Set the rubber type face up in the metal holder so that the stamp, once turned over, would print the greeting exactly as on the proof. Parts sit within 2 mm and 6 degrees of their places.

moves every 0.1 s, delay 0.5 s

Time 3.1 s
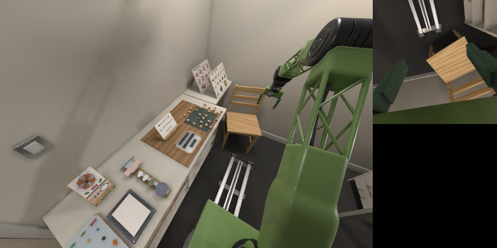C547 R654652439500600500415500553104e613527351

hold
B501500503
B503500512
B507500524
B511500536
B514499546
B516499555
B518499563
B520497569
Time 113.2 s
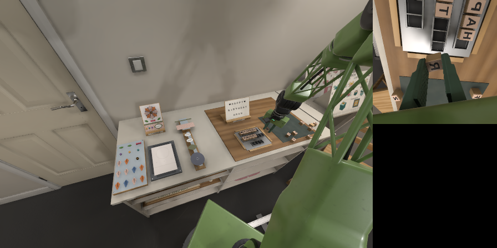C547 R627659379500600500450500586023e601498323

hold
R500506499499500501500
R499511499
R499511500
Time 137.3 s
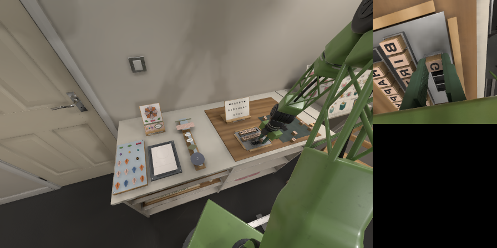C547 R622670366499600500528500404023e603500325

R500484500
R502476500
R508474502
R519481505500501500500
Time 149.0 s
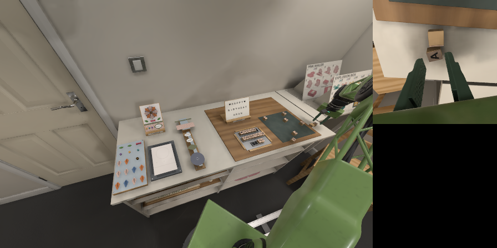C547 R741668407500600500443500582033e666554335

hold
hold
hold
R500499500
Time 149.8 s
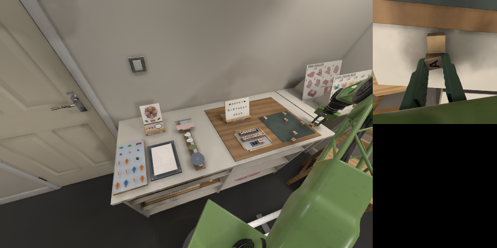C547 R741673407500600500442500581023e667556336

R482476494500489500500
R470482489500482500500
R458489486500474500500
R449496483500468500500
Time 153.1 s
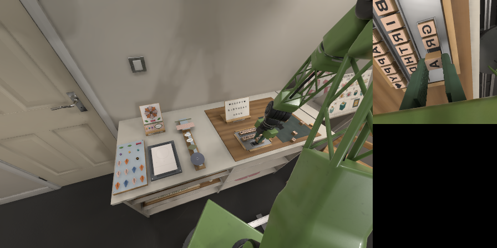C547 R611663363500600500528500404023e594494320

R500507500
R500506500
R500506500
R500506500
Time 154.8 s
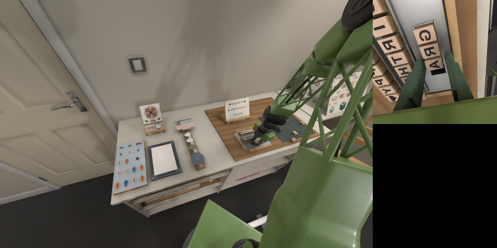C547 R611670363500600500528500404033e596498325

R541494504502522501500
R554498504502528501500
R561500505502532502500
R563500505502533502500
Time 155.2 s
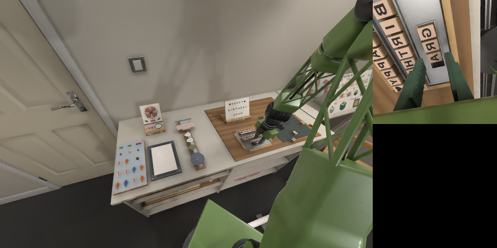C547 R613661363500600500525500403033e595492317

R562502505502533502500
R563506505502533502500
R558510504502530502500
R547512503502524502500
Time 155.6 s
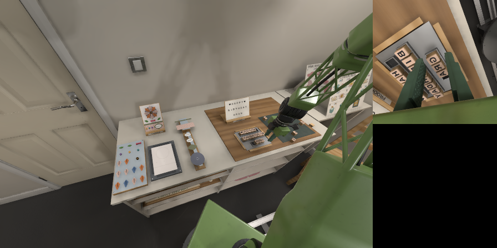C547 R633658365499600503489503401033e608495314

R534512503501518501500
R523509502501512500500
R512506501501506500500
R504502500500502500500
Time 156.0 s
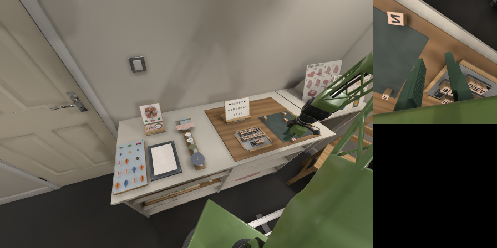C547 R661660367497600507442504419033e625501313

hold
hold
hold
R500505501502501501500
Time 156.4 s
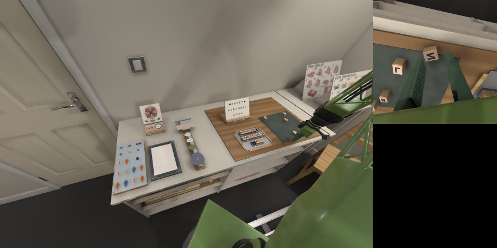C547 R674664368497600509424504436033e633506313

R500510501503501501500
R500513501502500501500
R499512502
R500508501
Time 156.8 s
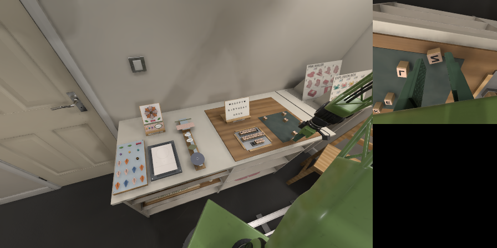C547 R675665368497600509423504436033e633506313

R500504501500500500467
R499501500
hold
R500500500
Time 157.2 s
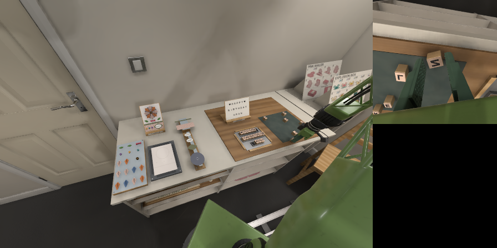C547 R675669368496599512423504437033e636509315

hold
hold
R500499500
R500492500
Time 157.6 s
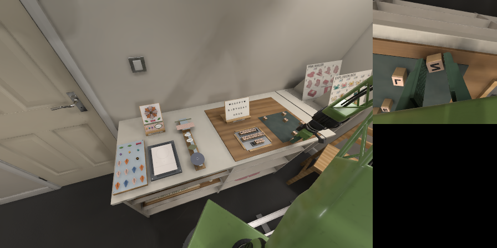C547 R674671368496599512423504437023e636510316

R500484500
R498477499500502500500
R494475499500505500500
R484480498499513501500
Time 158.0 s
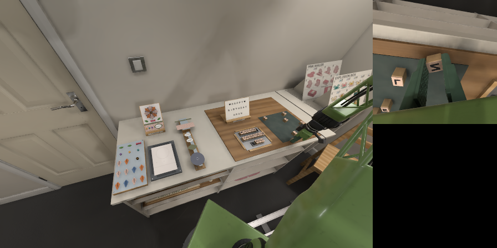C547 R675671368496599512423504437023e636509316

R475490498498520502500
R469496498497526503500
R465499496497529503500
R463500496497531503500
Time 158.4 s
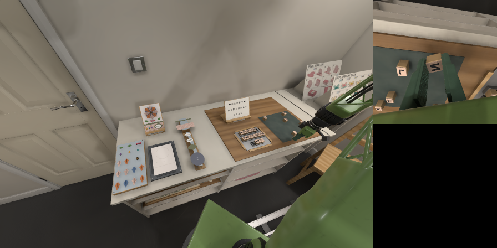C547 R673661368496599512420504440023e631504311

R462500496497531502500
R463500496497531502500
R463500496497531502500
R464500497497530502500
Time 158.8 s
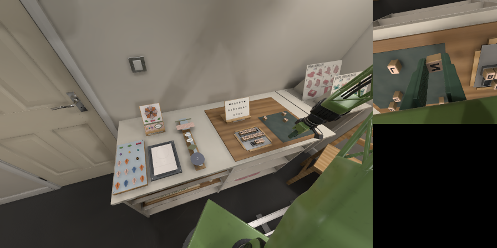C547 R660659367497599510404500473023e623499311

R464500497497530502500
R465500496497530502500
R465500496498530501500
R465500497498530501500
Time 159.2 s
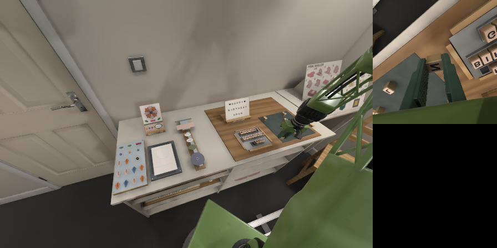C547 R644659365498600507402497521023e613496313

R465499497498530500500
R466501496498529500500
R468506497498527500500
R472510497498523501500
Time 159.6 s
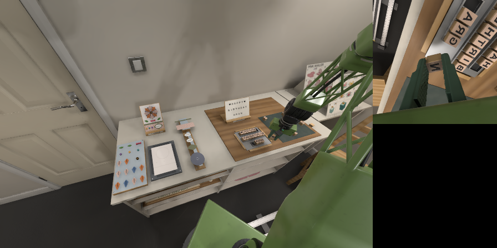C547 R628659364499600504422497562023e603493314

R480509498499517501500
R489507498500511500500
R495504500
R498501501500501500500
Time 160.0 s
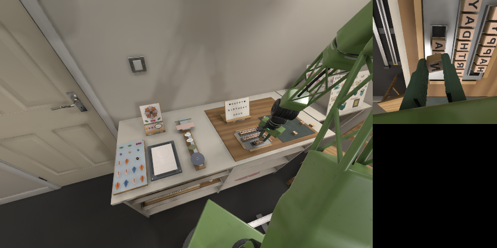C547 R613660362500600501455499589023e594492317

R500499500
hold
R501501500
R501506500
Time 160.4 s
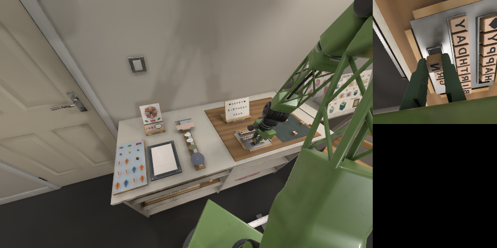C547 R607663362500600500472500596023e591493320

R501510500
R500509500
R500507500
R500507500
R500507500499500500500
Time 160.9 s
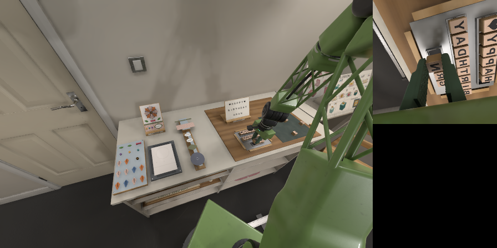C547 R607663362500600500472500596023e591494321

R500506500
R500506500
hold
hold
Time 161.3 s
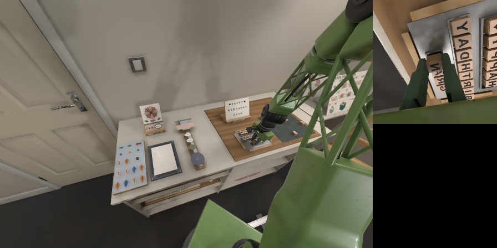C547 R607667362500600500472500596023e593496324

hold
R500500500500500500510
hold
hold
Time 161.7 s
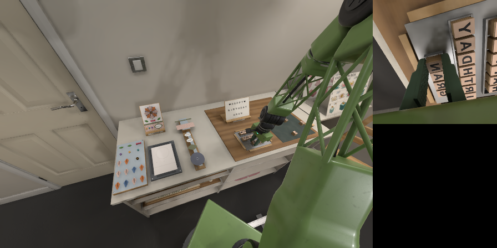C547 R607670362500600499472501596023e593498326

hold
R500499500
R500492500
R501484500
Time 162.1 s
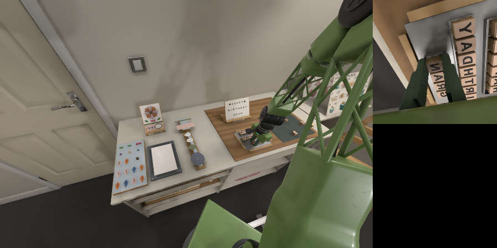C547 R607670362500600500472500596032e593498326

R503476501500498500500
R507473503499494501500
R517476505498487501500
R527483508497480502500
R535491512497475504500
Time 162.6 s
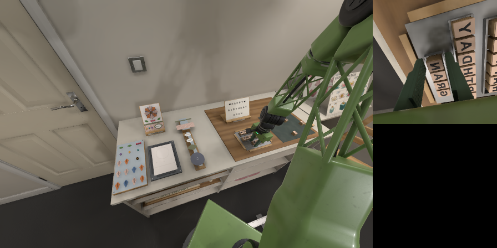C547 R607667362500600499472501596033e592495323

R540497513497471504500
R542501513497470505500
R541501514498470506500
R541500514499469506500
